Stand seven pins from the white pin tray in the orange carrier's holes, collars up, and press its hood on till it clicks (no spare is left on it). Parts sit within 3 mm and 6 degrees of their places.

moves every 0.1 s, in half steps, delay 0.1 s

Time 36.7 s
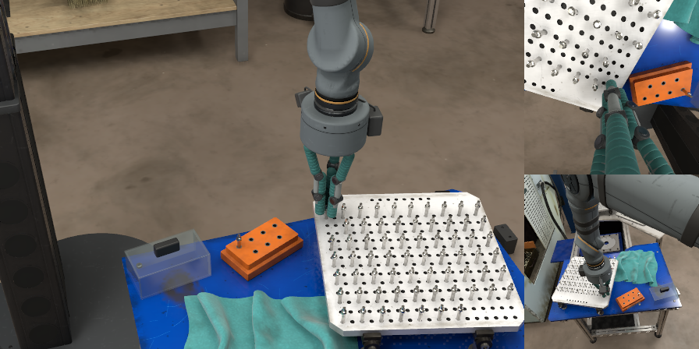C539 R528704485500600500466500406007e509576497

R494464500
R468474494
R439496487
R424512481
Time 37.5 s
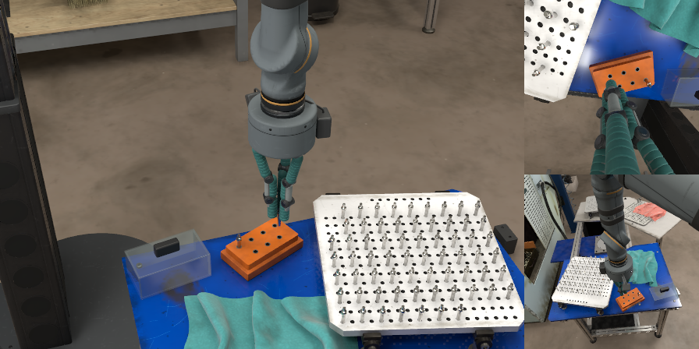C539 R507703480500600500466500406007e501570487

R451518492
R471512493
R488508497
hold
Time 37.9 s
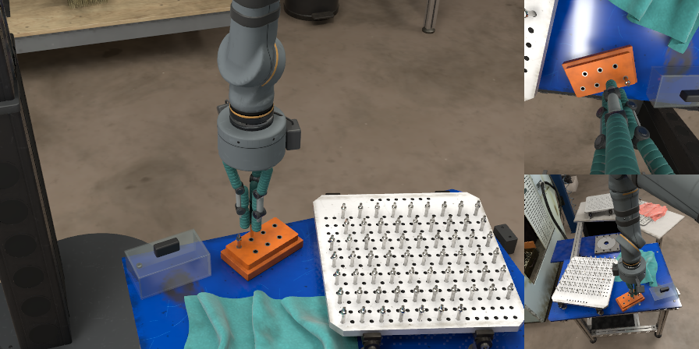C539 R498706478500600500466500406007e495573480

hold
hold
hold
hold
R500504500
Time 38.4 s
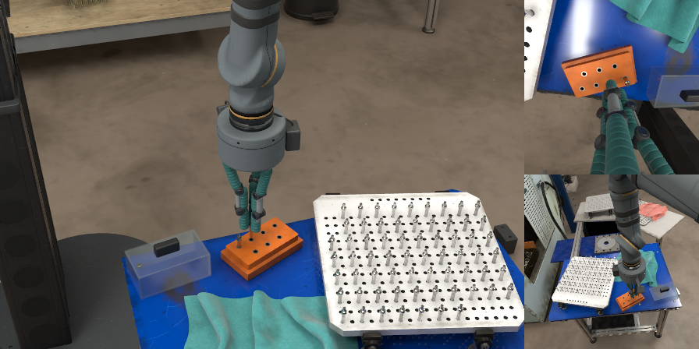C539 R498707478500600500466500406007e495574480

R500508500
R500508498
R502508499
R500510500
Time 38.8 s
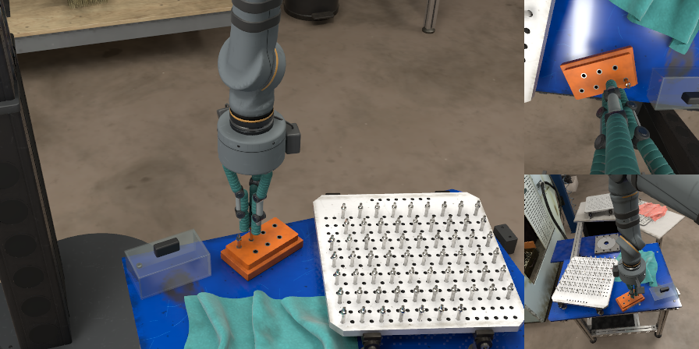C539 R498708478500600500466500406007e496575480

R500510502
R500500500
hold
hold
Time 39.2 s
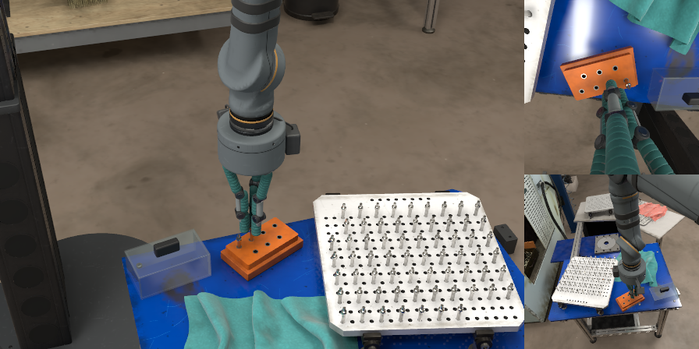C539 R498708478500600500466500406007e496576480

hold
hold
hold
R500500502
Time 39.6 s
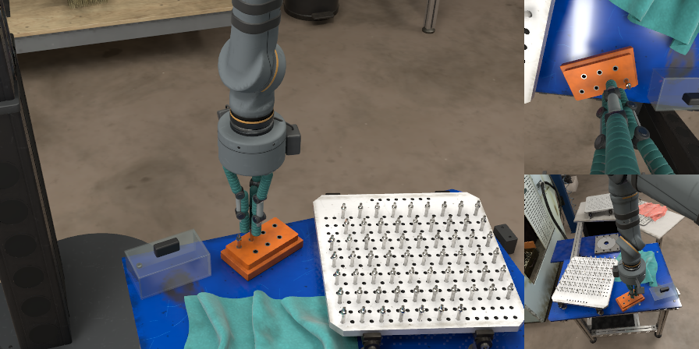C539 R498708478500600500466500406007e496576480

R500496502
hold
hold
R500504500
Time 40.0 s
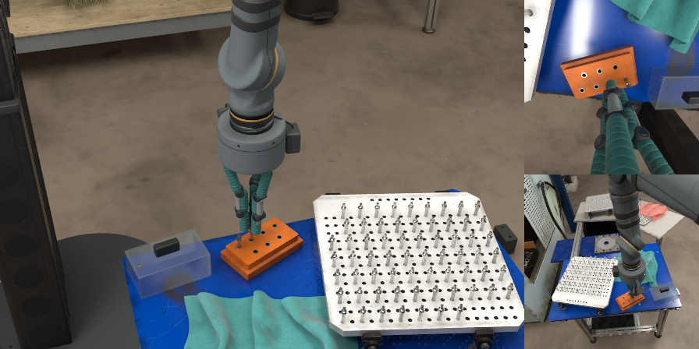C539 R498708478500600500466500406007e496575480

R500508500
R500510500
R500510500
R500512500
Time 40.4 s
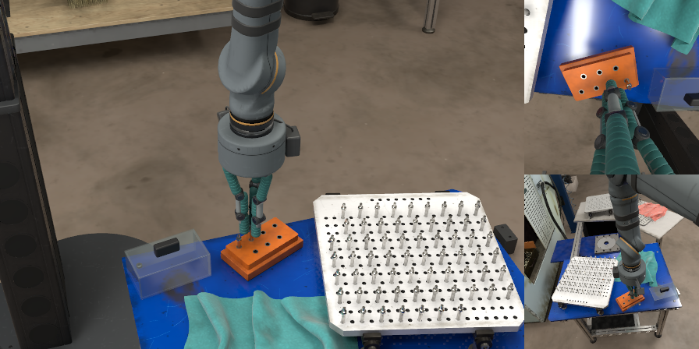C539 R498709478500600500466500406007e496576480

R500510500
R500506500
hold
hold
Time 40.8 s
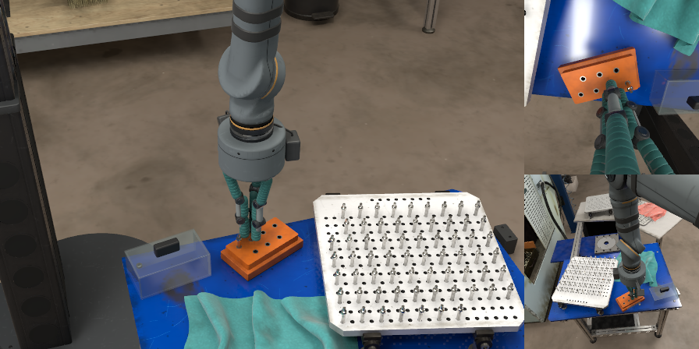C539 R498711478500600500466500406007e496578480

R500500500500500500510
R500500500500500500508
hold
hold
R500496500
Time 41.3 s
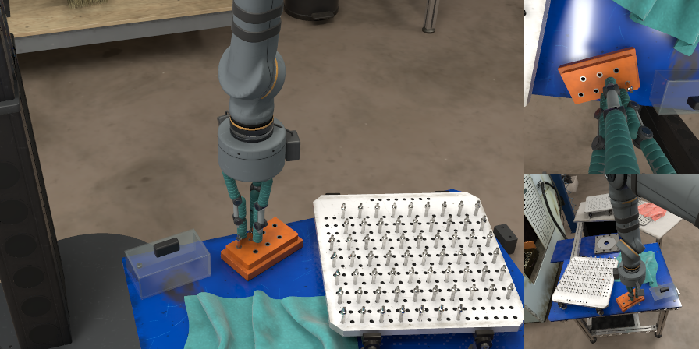C539 R498711478500600500466500406015e496578480

R500476500
R504456499
R528450488
R555456479
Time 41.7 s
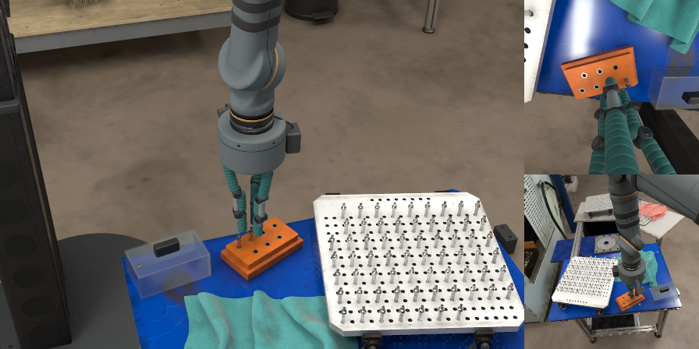C539 R498706478500600500466500406015e496573481

R579466472
R588476468
R589484466
R585488466
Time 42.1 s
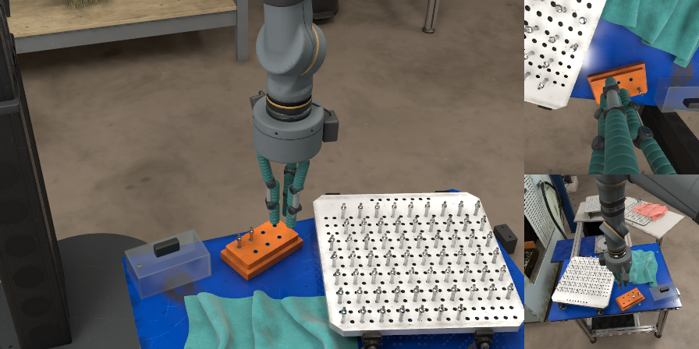C539 R513698473500600500466500406015e499569486

R568496474
R550502482
R527502490
hold
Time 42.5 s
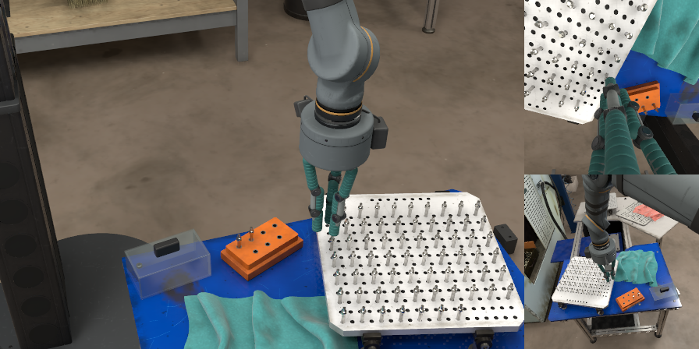C539 R528697467499600500466500406015e503575488

hold
hold
R500518500
R500536500
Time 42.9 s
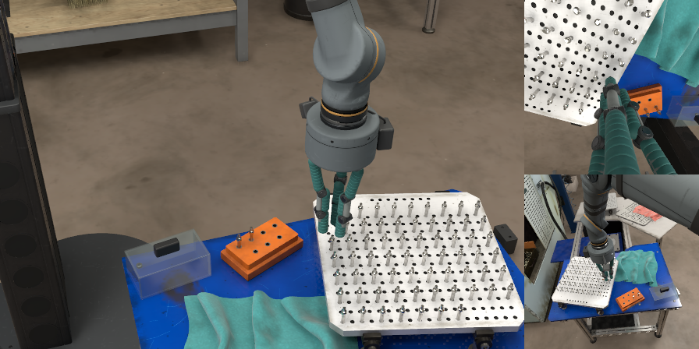C539 R529697467500600500466500406015e503575488

R500534500
R500522498
R500512500
R498506500
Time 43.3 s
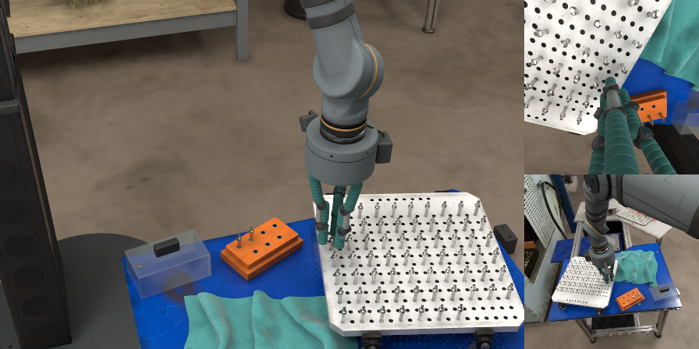C539 R529703466500600500466500406015e503581488

R500502500
R500502500500500500485
R500500500
hold
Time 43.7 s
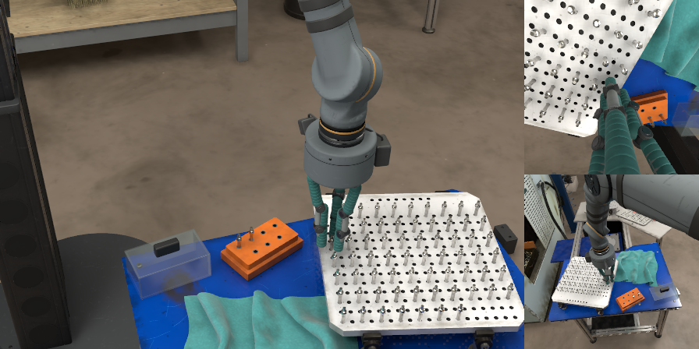C539 R529704466500600500466500406014e503582487

hold
hold
hold
R500496500
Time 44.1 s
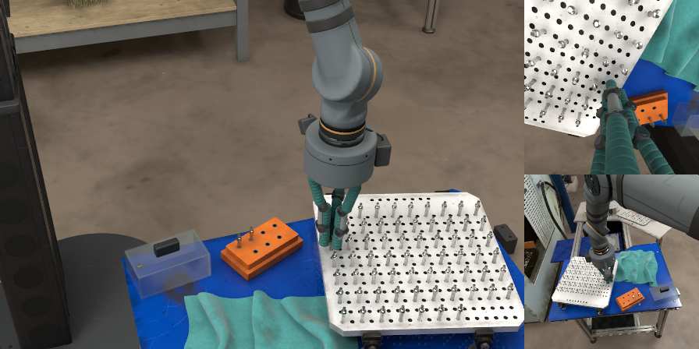C539 R529704466500600500466500406007e503582487

R500478500
R495464503
R473474518
R449496533
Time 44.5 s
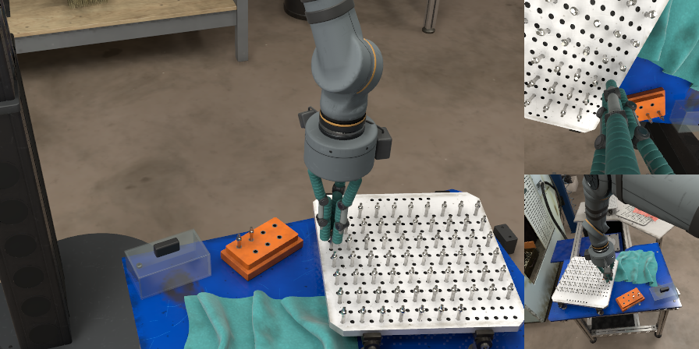C539 R529700467500600500466500406007e503577488

R435510539
R432516541
R432520543
R434522541
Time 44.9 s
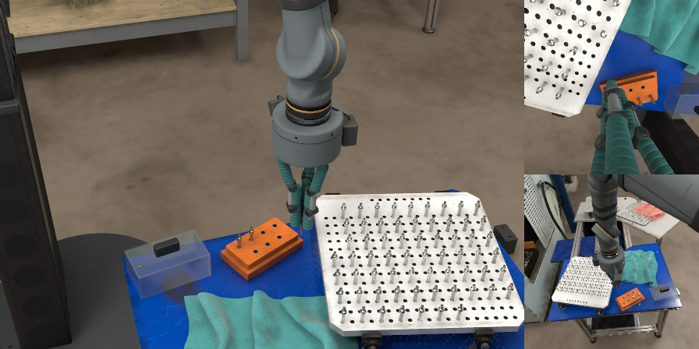C539 R516701474501600500466500406007e501571487

R442522533
R456518526
R475512517
R490506508
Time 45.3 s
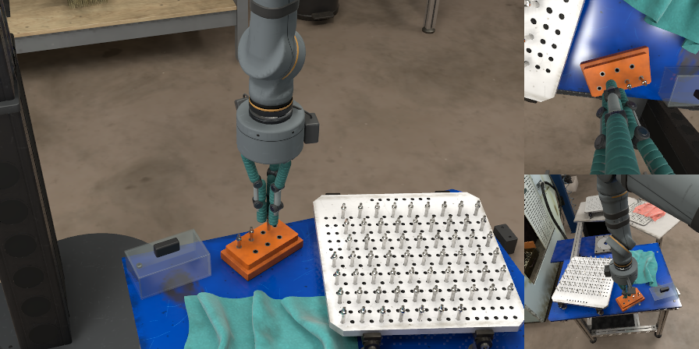C539 R504706482500600500466500406007e500573485

hold
R500502500
hold
hold
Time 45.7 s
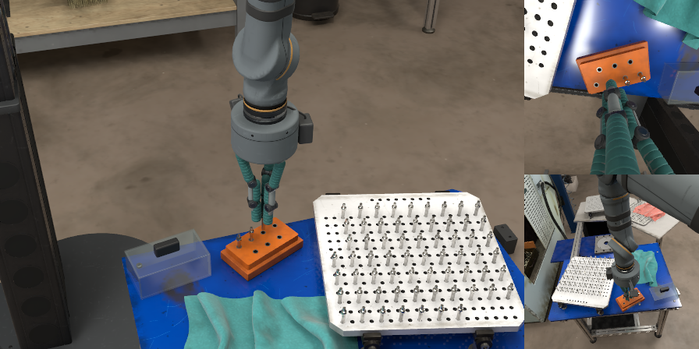C539 R502706483500600500466500406007e500574485

hold
R500502500
R500506502
R500508502
R500508500
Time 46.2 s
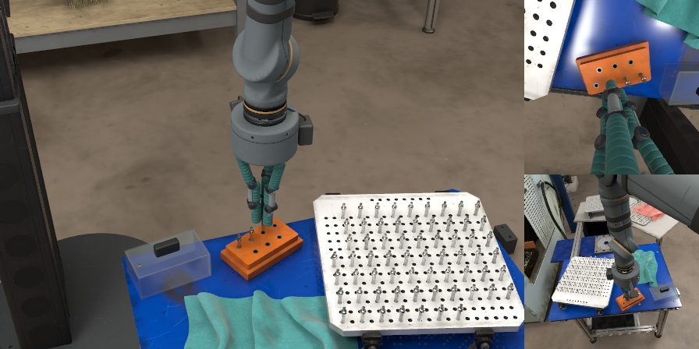C539 R502707483500600500466500406007e500574485

R500510500
R500512500
R500512500
R500510500
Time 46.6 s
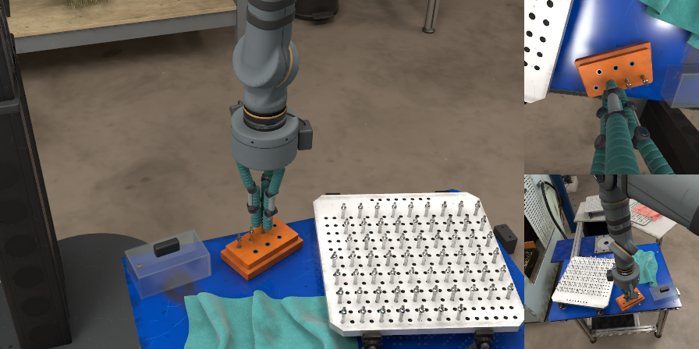C539 R502710483500600500466500406007e500577485

R500510500
hold
hold
R500500500
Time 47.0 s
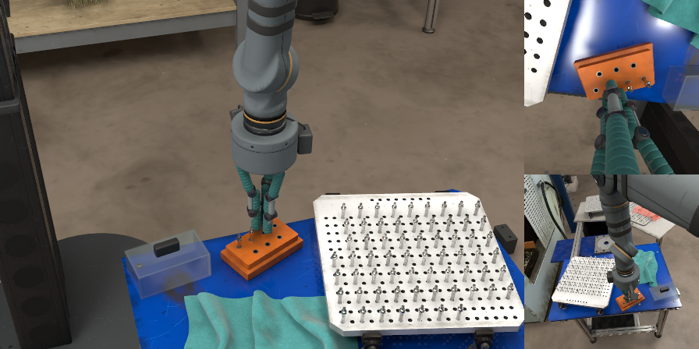C539 R502711483500600500466500406007e500579485

hold
R500500500500500500510
R502500499500500500508
hold
R500500500
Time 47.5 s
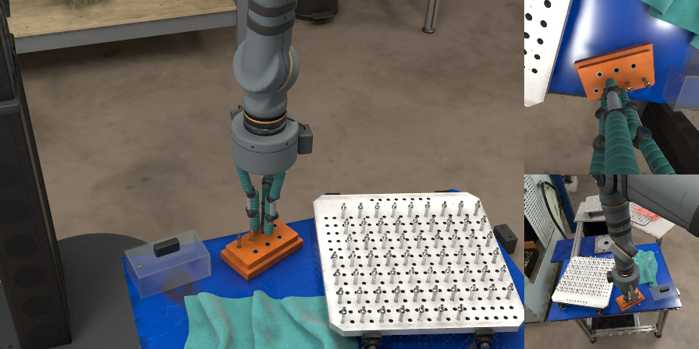C539 R503711483500600500466500406015e500579485

hold
R500482500
R502460500
R524450496
